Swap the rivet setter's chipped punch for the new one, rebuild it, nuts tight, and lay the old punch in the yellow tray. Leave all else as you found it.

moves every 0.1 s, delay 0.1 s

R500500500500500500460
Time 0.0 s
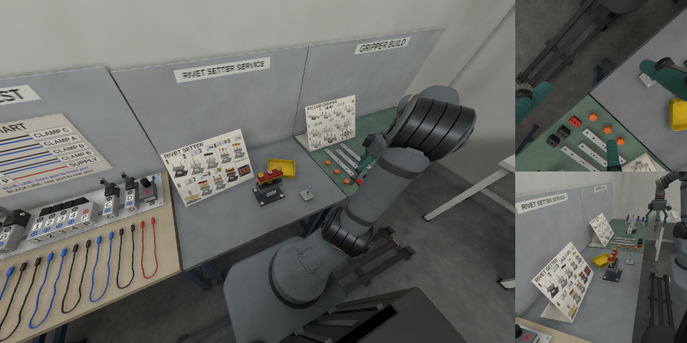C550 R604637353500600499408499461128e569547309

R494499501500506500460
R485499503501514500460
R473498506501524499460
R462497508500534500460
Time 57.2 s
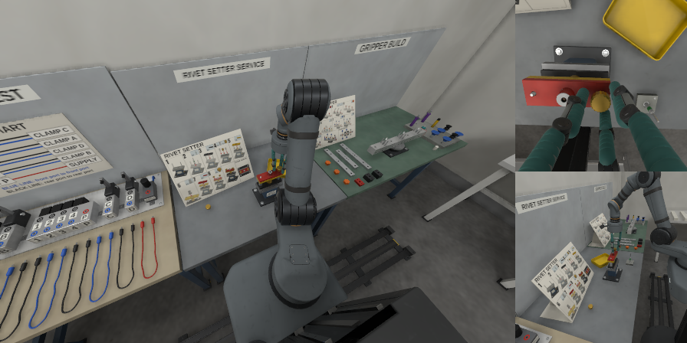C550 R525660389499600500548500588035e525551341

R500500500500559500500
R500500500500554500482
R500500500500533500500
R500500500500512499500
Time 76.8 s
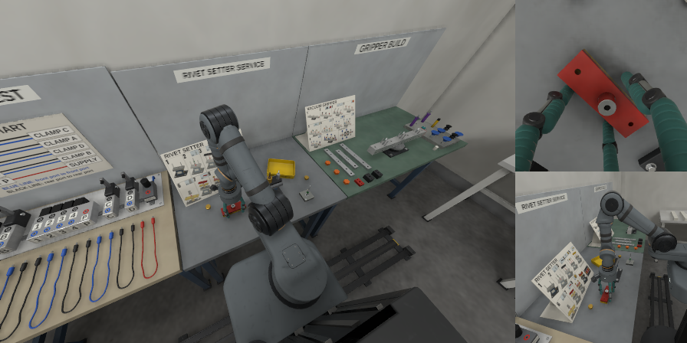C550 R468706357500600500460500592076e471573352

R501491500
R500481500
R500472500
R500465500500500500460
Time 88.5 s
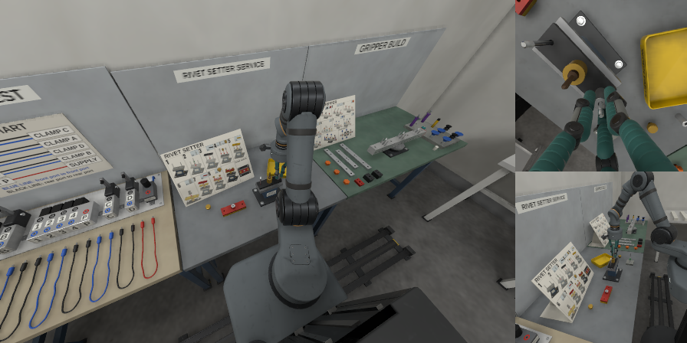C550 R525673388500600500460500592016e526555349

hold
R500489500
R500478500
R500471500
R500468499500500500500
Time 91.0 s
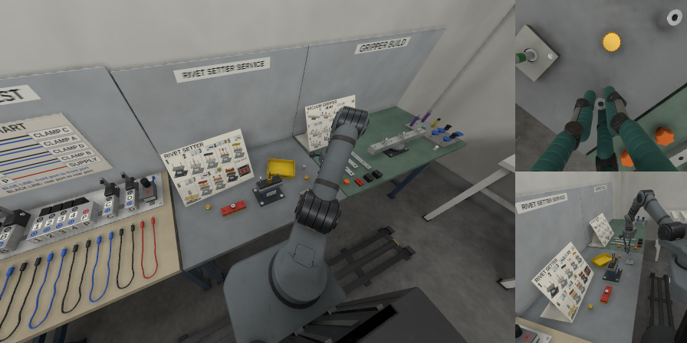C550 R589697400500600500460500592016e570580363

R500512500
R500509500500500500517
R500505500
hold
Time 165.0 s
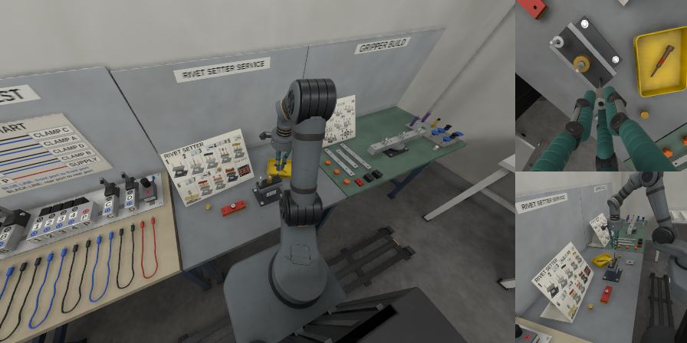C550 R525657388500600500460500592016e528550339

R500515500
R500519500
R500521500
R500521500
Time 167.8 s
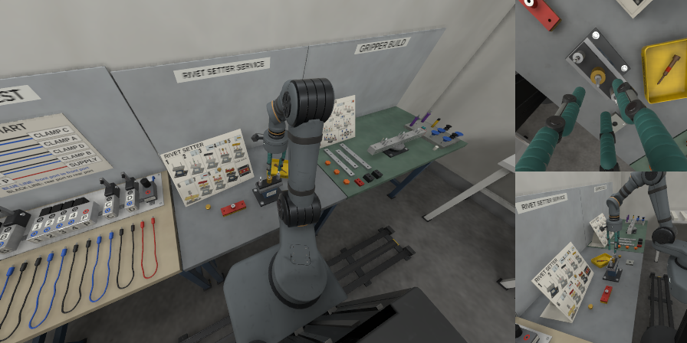C550 R515655382500600501460500592050e524548335

R453510474
R453510474
R453510474
R454513475
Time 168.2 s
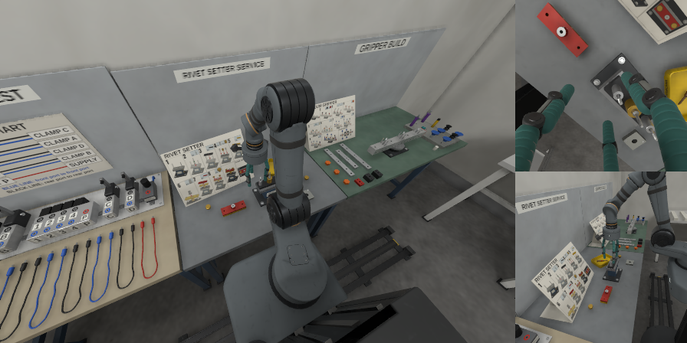C550 R494659371501600501460500592076e513547330

R456519476
R460527478
R466535481
R474542485
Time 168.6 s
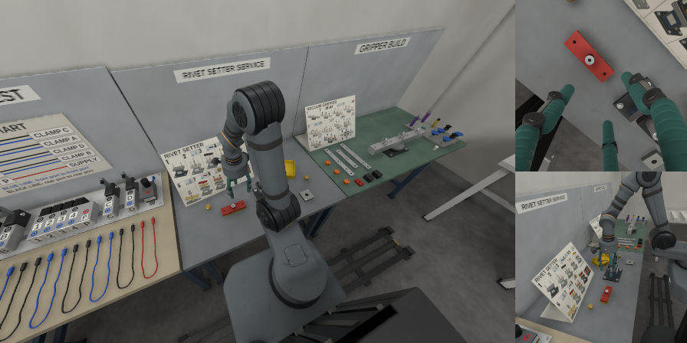C550 R477667362501600500460500592076e498549330

R482547490
R490544495
R496536498
R499523500
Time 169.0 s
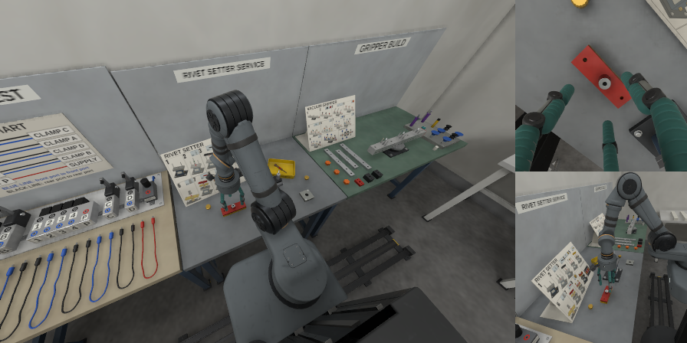C550 R468689357501600500460501592076e482558340

R501510501
hold
hold
hold
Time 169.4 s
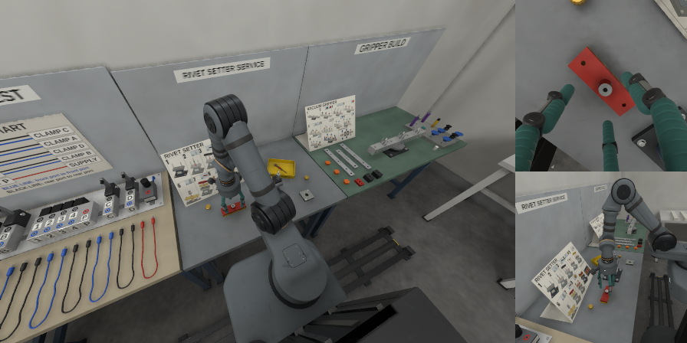C550 R468693357501600500460500592076e478562344

R500509500
R500518500500499500500
R500523500e493519512
R500523500e494520511
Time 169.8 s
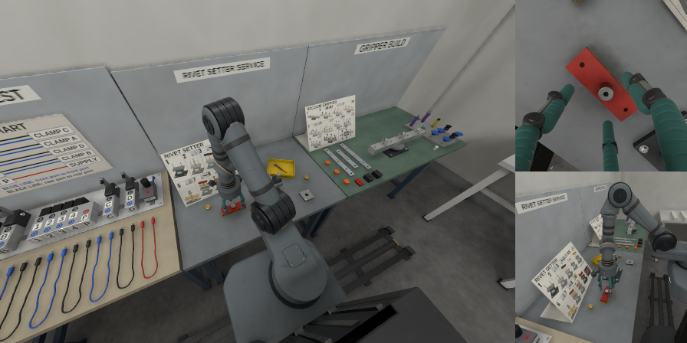C550 R468697357501600500460500591076e476565347

R501519500500500501500e496517509
R500513499e500513505
R500507500e503507501
Re502502500
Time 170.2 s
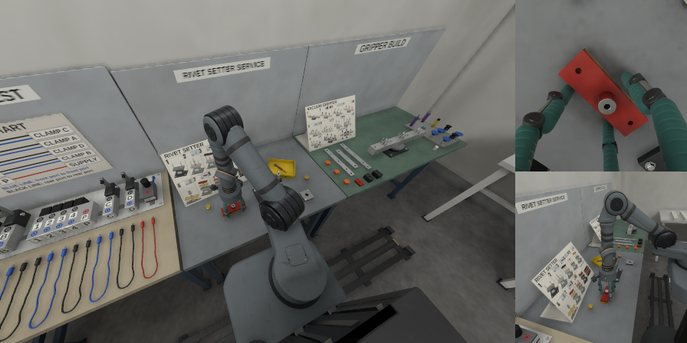C550 R468706357500600500459500591076e475573350

hold
R499500500500500500474
hold
hold
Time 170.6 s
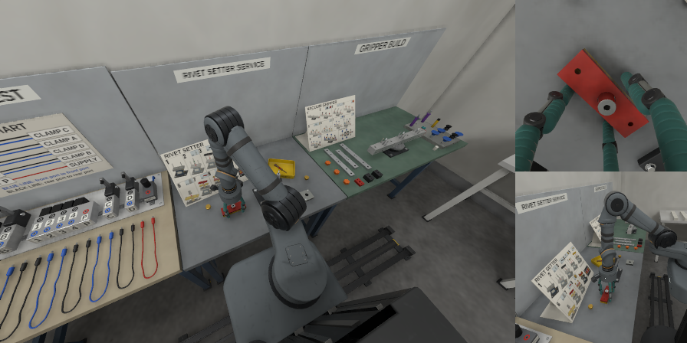C550 R468706357500600500459500591073e475573350

hold
R500500500
hold
hold
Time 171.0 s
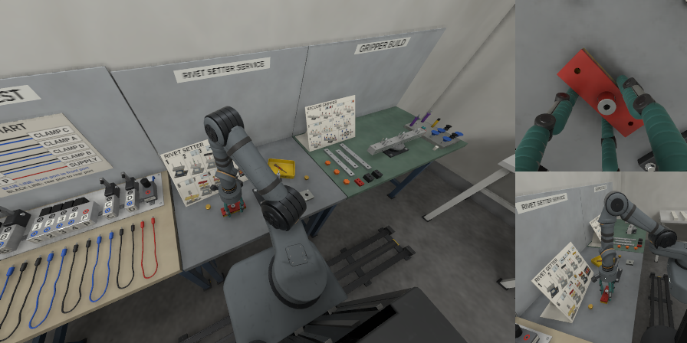C550 R468706357500600500460500591061e475573350

hold
hold
hold
R500492500
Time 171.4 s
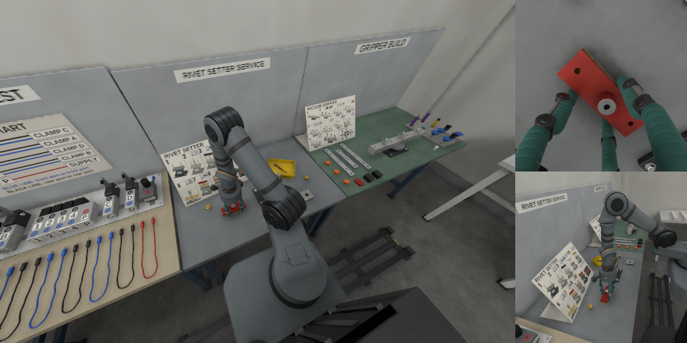C550 R468706357500600500460500591060e475573350

R500485501e496485499
R500482500e497482495
R500479498e501482488
R499478500
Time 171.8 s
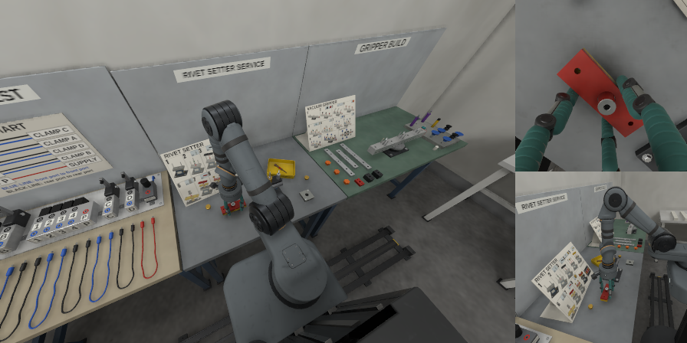C550 R469700357500600500460500591060e475569350

R500480500
R500475501
R500464500
R501456499
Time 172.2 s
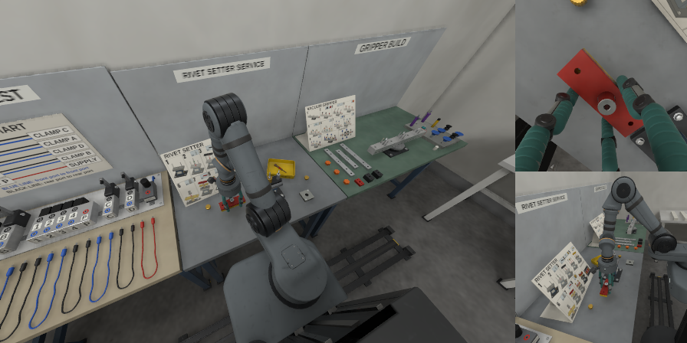C550 R468689357500600500460500591060e478561343

R502452500
R507452504
R514455508
R524462513
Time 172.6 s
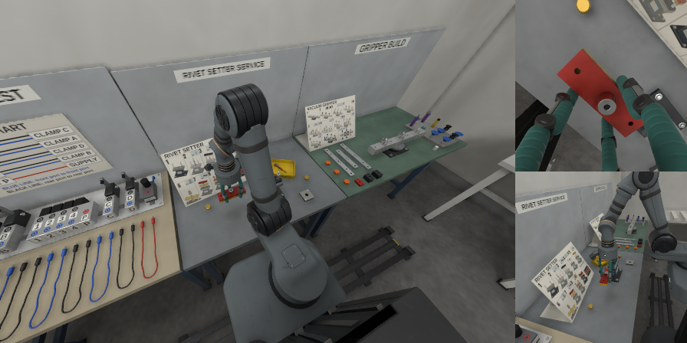C550 R471669358500600500459500591060e490550329

R534470518
R539477521
R541481523
R542483523
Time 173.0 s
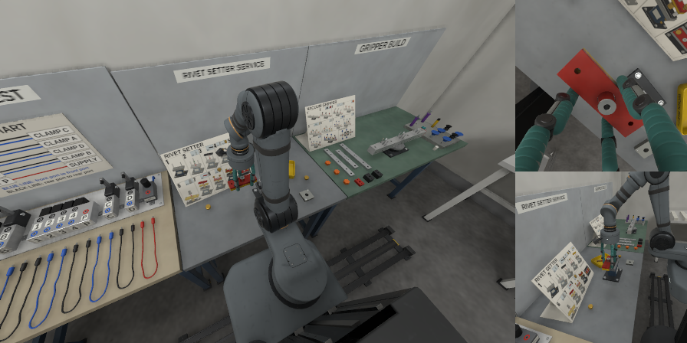C550 R485656366500600500459500591060e504546323

R542483523
R542483522
R542483522
R538492520
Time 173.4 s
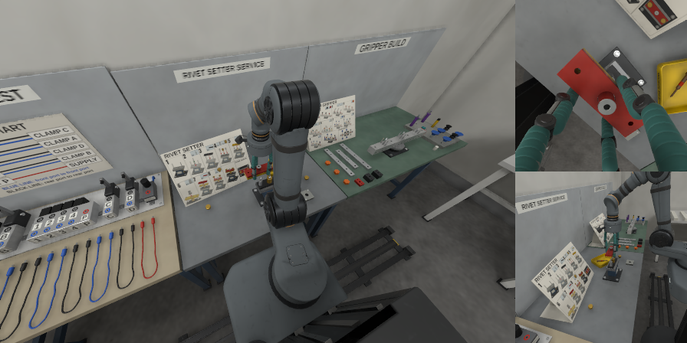C550 R503649375500600500459500591060e514546325

R531505517
R520516511
R508521505
R501516500
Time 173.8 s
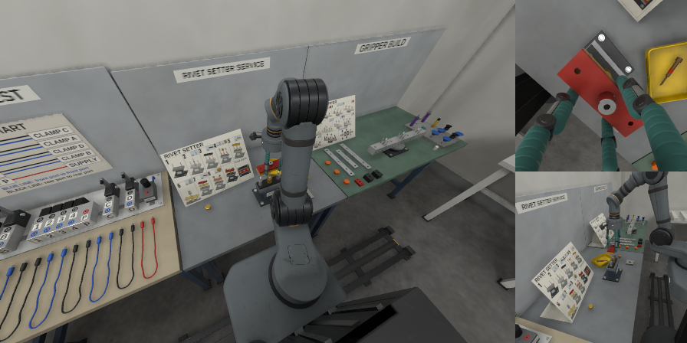C550 R515652381499600499460500591060e520547331

hold
hold
hold
R500500500
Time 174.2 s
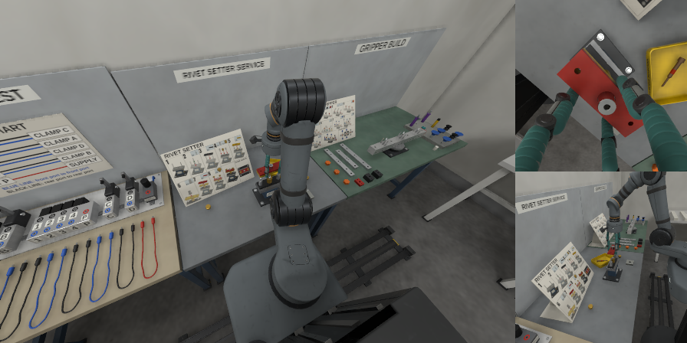C550 R515656382500600500460500591060e520548333

R499506500500501500500
R499512499
R499513499
R500511500
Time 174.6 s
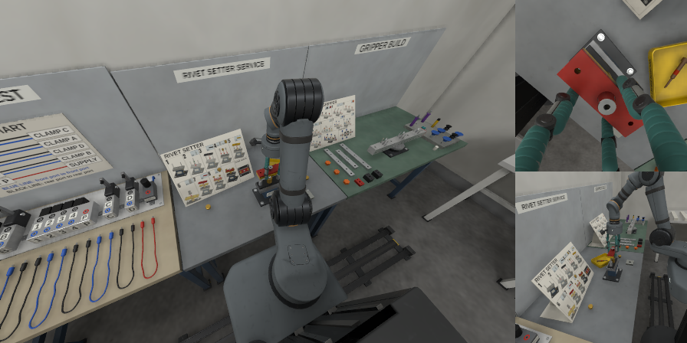C550 R515660381500600500460500592060e519548335

R500512499
R500514500
R500512500
R500510500
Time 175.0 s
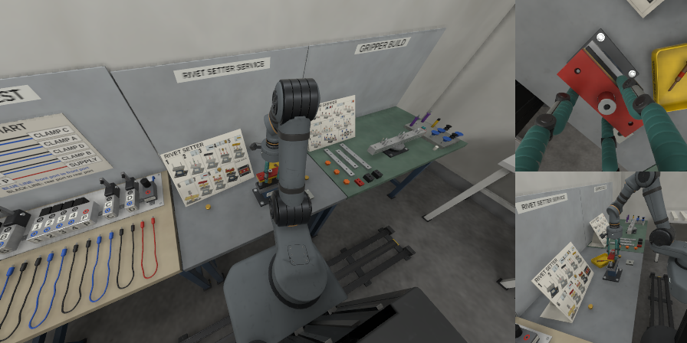C550 R515666381500600500460500592060e519550339

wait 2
R500500500
hold
R500501500500500500516
hold
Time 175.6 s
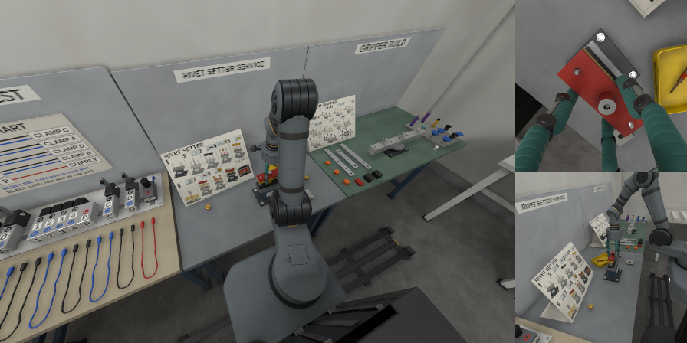C550 R515668381500600500460500592060e519551341

hold
hold
hold
hold
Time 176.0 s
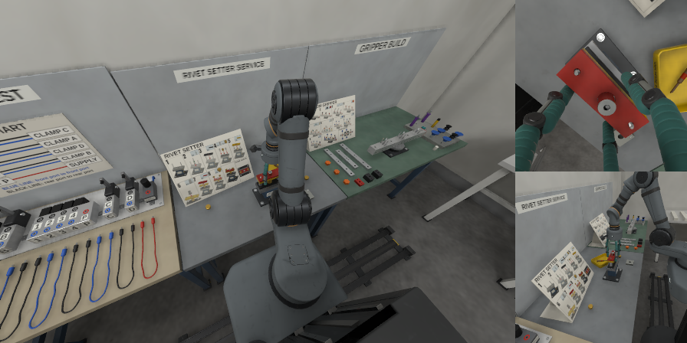C550 R515668381500600500460500592076e519551341

R500499500
R500492500
R500482500
R500473499
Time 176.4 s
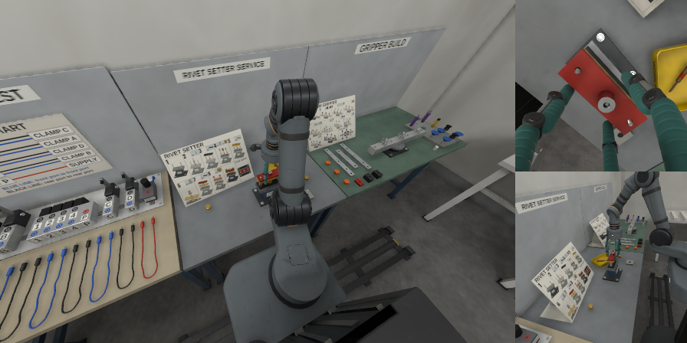C550 R515665381500600500460500592076e519550340

R499467499500498500467
R492465498500489500500
R483468496499478500500
R469486492499472499500
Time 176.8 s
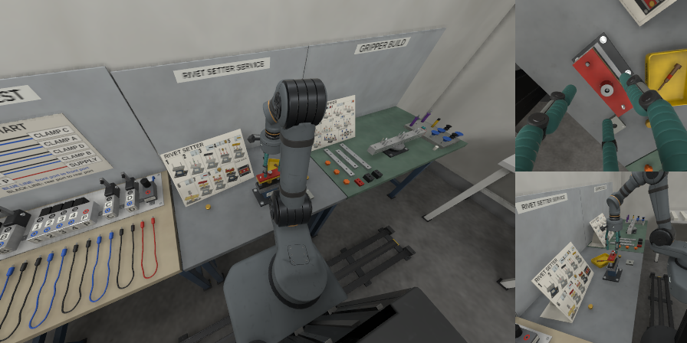C550 R513653381500600501454499589071e519547331

R458507489499470499500
R453518488499471500500
R453520488499472500500
R455520488500472501500
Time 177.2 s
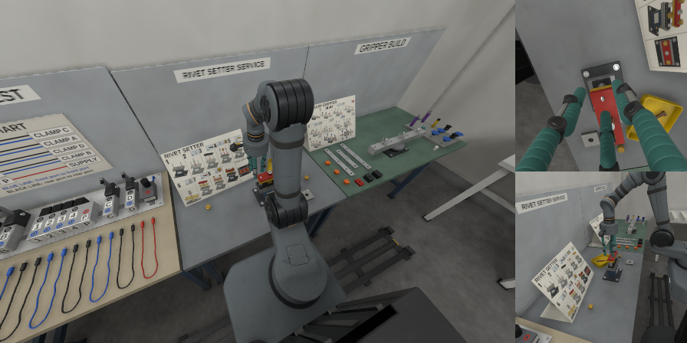C550 R495654376501600500418501557043e513547329

R454520488500472501500
R454521488500473501500
R454521488500473501500
R455520488500473501500
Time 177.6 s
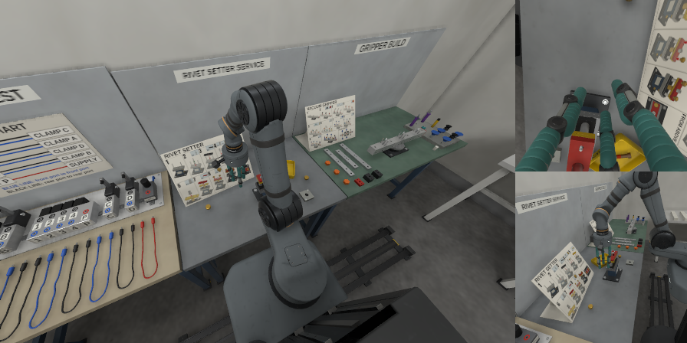C550 R477662372501600500403501523043e500550334

R455520488501473501500
R454520489501473501500
R454520489500473501500
R455520489500473501500
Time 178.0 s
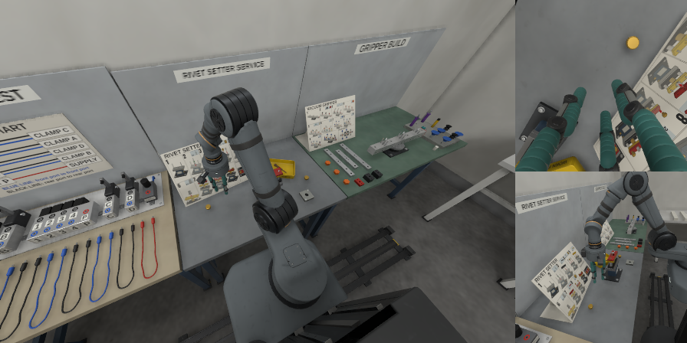C550 R455672366501600500403501476043e485555336

R457522489500473501500
R462528490500473501500
R470534492500475501500
R482532496500481501500
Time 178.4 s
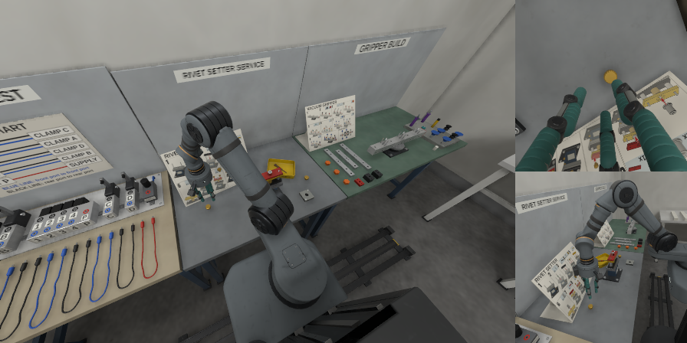C550 R437683362501600500421501439043e469564338

R493526499501487501500
R499514500
R500504500500499501500
hold
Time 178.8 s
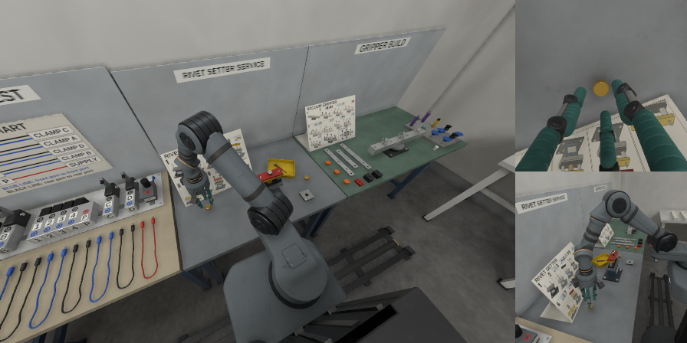C550 R434693361501600500432501427043e461571340

hold
R501508501
R502517501
R501522502
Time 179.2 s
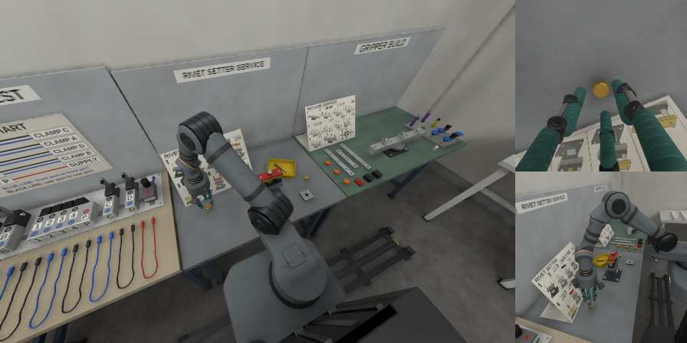C550 R434695361500600500432500427043e461572341

R500522501
R500518500
R501512500
R501506500
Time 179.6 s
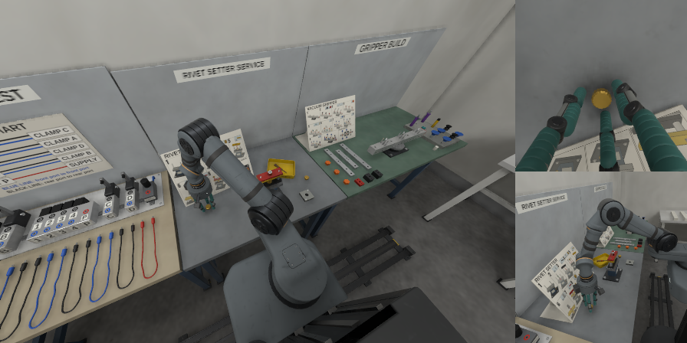C550 R434704361501600500431500427043e458578344

R500502500
hold
R500500500500500501474
hold
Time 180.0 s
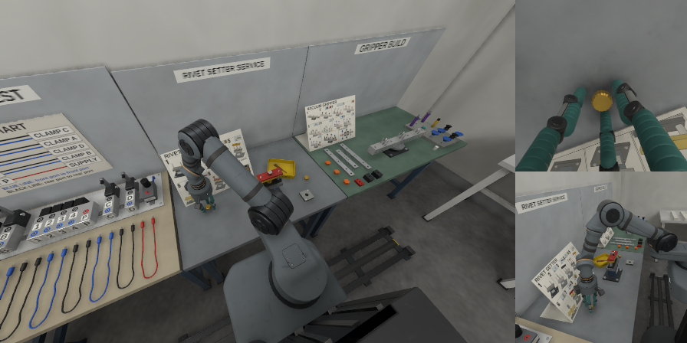C550 R434705361500600500431500427043e457579344

hold
hold
hold
hold
